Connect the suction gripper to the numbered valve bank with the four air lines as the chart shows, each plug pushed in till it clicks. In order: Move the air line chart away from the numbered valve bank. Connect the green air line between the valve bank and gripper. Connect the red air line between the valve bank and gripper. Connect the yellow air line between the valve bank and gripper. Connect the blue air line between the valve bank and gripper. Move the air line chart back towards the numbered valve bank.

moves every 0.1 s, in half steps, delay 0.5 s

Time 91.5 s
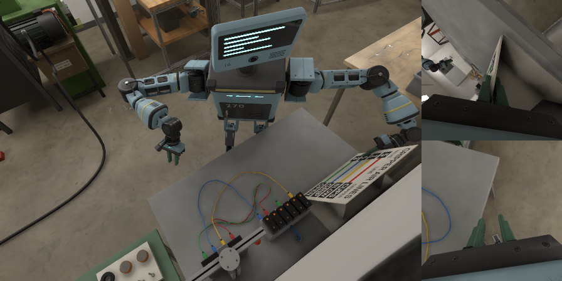C554 R428755399483594470412500547030e382691467 L661763398415547477547549427008e671700468

L500494502
L499486504
L497478505
L497476505
L495476505
L495478503
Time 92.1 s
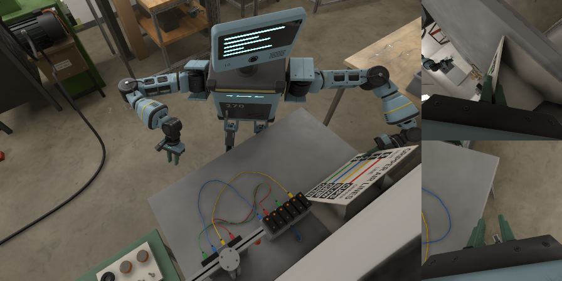C554 R428755399483594470412500547030e382691467 L661763398415547477547550427003e671700467

L498486502
hold
L500498500495500505500
Le499508504
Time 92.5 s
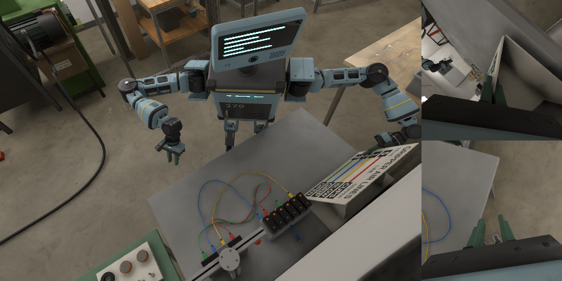C554 R428755399483594470412499547030e382691467 L661760399416549478548550428003e671699471

hold
hold
B499499500
B494495500
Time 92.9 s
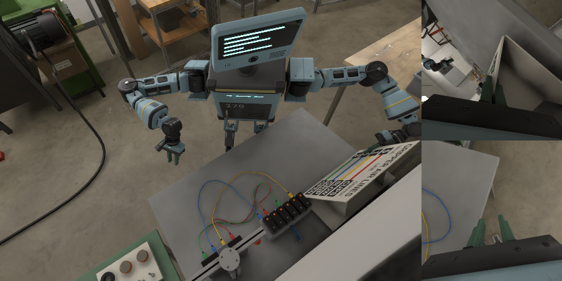C554 R428755399483594470412500547030e382691467 L661757400416549478548550428003e671698473

B483488501
B471480502
B462474502
B457470501
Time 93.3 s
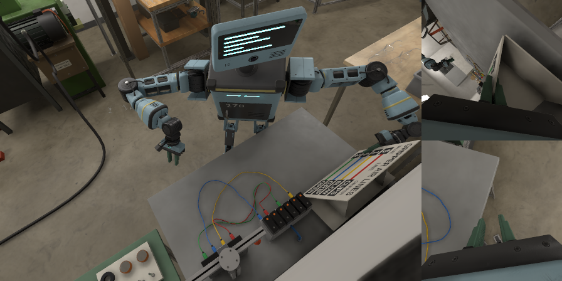C554 R428755399483594470412499547030e382691467 L661757400415548477548549427003e671699473

B457470501
B461473502
B469478502
B479485501
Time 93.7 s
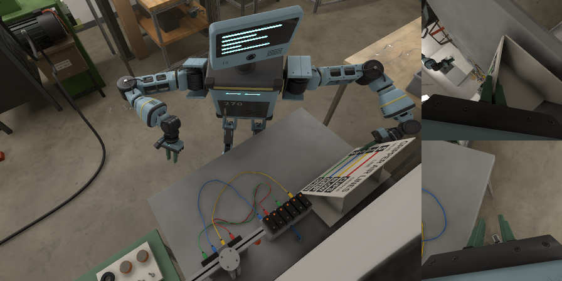C554 R425755405483594470412499547030e378691474 L658758406415548477548550428003e668699480

B491493500
hold
hold
hold
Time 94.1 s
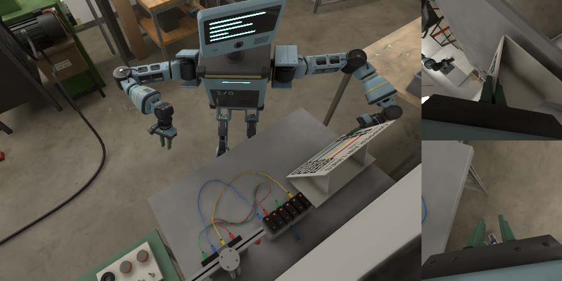C554 R415755425484594470412500547030e369691493 L648757428415548476548549428003e658699501

hold
hold
hold
hold
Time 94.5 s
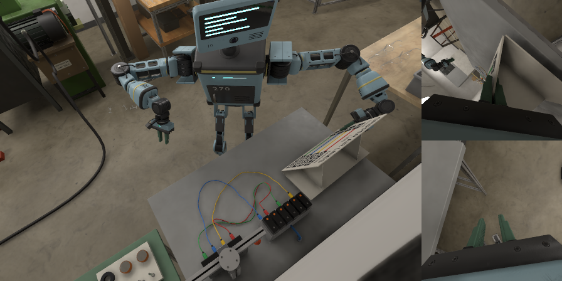C554 R412755431484594470411500546030e365691499 L644757434415548476548549428003e654699507

hold
hold
L494492507
L487486514
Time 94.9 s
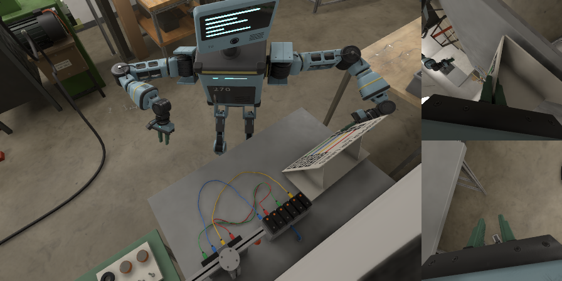C554 R412755431484594470411500546030e366691499 L645757434415548476548549428003e655699507

L474476525
L464466535
L452458543
L440454549
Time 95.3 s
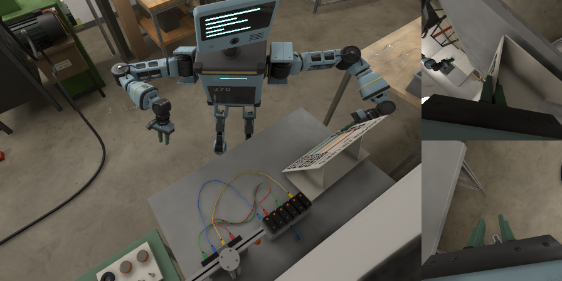C554 R412755431484594470411499546030e365691499 L645757434415548476548549428003e655699507

L430460548497502505500e479484571
L420470546e475488568
L409482542e474490562
L401492540497502503500e474490554
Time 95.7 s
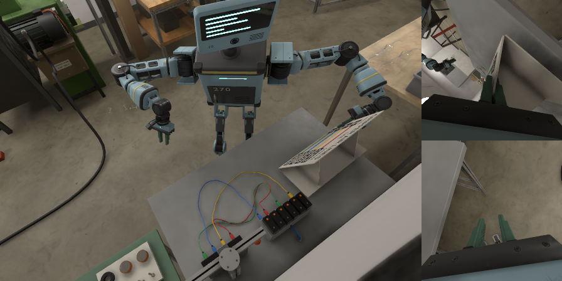C554 R412755430484594470411499546030e365691499 L640753439416548476549549428003e653697515

L397496539e475490548
L400500538e477492540
L416508531e484496527
L436518523497502503500e491502514
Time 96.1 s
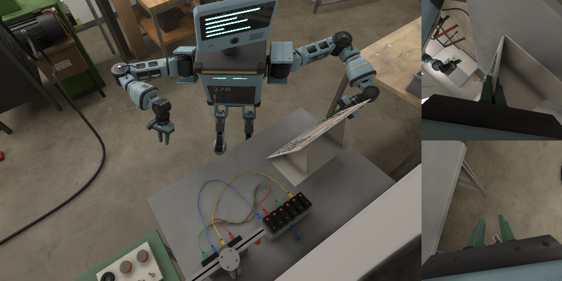C554 R412755431484594470411499546030e365691499 L625745449415548477548549427003e649692531

L458530515e500510502
L478540509497502503500e506516493
L491546504e511518486
L500548502e512518484
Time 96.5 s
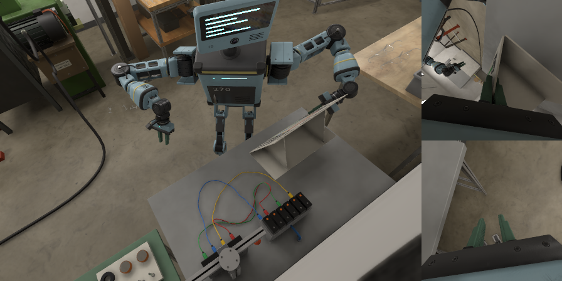C554 R412755431484594470411500546030e365691499 L604744457415548477548549427003e643689541

L500542500e509520486
L500536500e506520489
L500524500e506512493
L502514500e503510497
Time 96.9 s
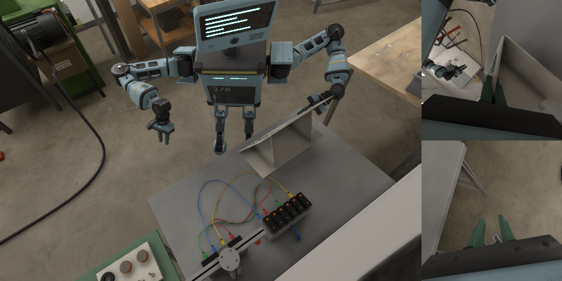C554 R412755431484594470411500546030e365691499 L593751461415547478547549426003e643690542

L500506500e500508500
Le500506502
hold
hold
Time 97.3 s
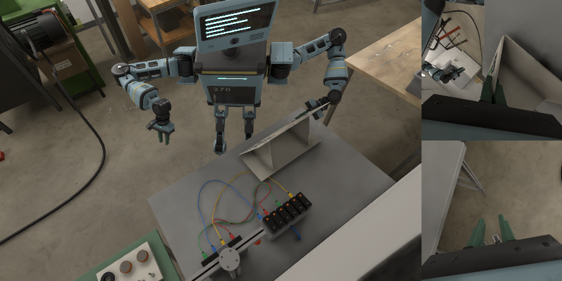C554 R412755431484594470411499546030e365691499 L593760461415547478546549427003e645693538

L500500500502500500537
hold
L500500500500500500500
hold
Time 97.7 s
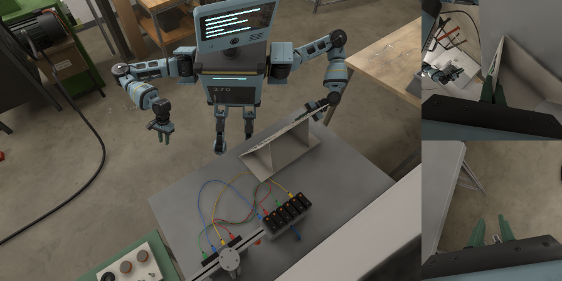C554 R412755431484594470411499546030e365691499 L593763461415547478546549426003e646694538

hold
hold
L502500500
L509494504
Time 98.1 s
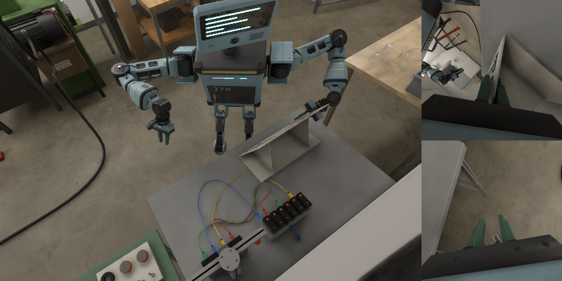C554 R412755431484594470411499546030e365690499 L593762461415547478546550427018e646694537

L521486507e490498516
L541476511e487496524
L558468515
L564464516
L562466515
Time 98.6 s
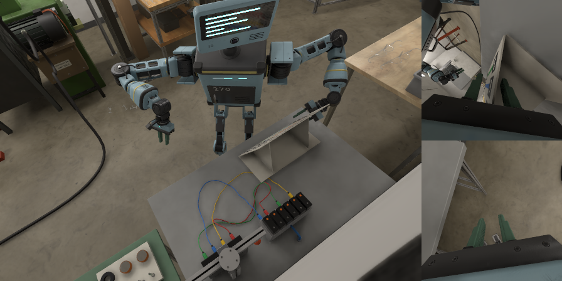C554 R412755431484594470411499546030e365690499 L593762461415547478546549427040e646694537

L547474510
L529484506
L514492503
hold
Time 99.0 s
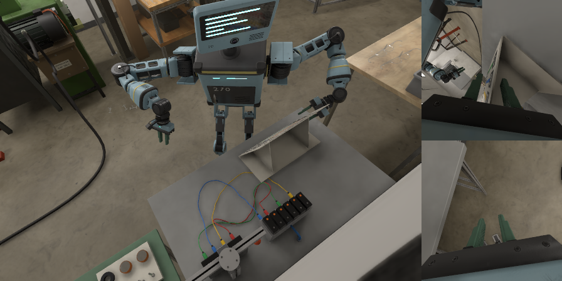C554 R412755431484594470411500546030e365690499 L602757463415547478547549427040e643692542

hold
hold
hold
hold
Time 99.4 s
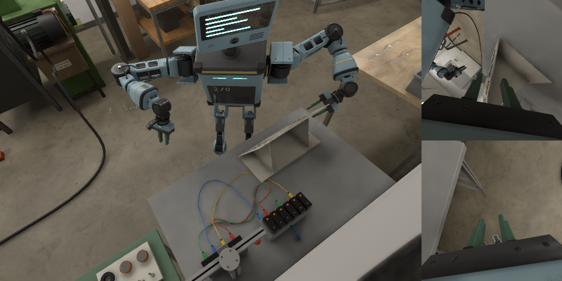C554 R412755431484594470411500546030e365691499 L611752466415547478547549427040e642690544

hold
hold
hold
hold
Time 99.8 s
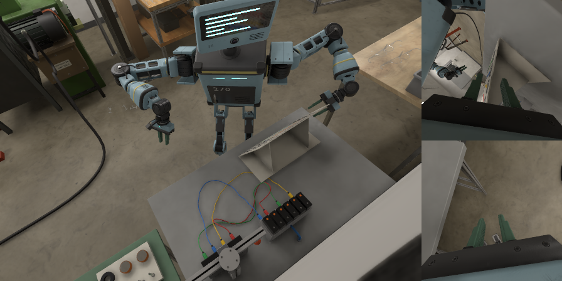C554 R412755431484594470411500546030e365690499 L612752466415547478547549427040e642690544

hold
hold
hold
hold
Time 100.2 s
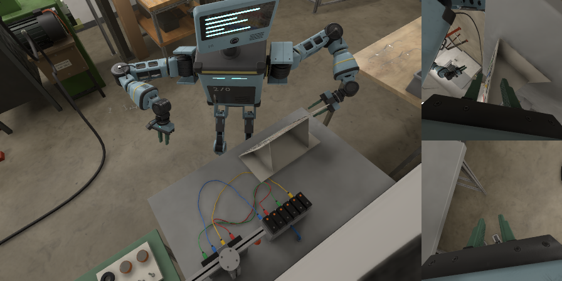C554 R412755431484594470411500546030e365690499 L612752466415547478546549427040e642690544

done
